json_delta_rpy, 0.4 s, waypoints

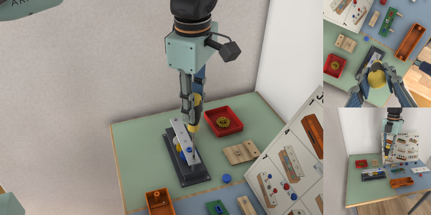R 512 184 251, 1 1 -100, -71 -71 -1, 31. Base. Camera 362 -263 652, 14 76 -64, 97 -24 -7

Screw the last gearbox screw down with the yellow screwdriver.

{"arm": {"position": {"x": 0.7, "y": -1.0, "z": -2.5}, "rotation": {"roll": -0.4, "pitch": 0.1, "yaw": 43.2}, "grip": 0.18}}
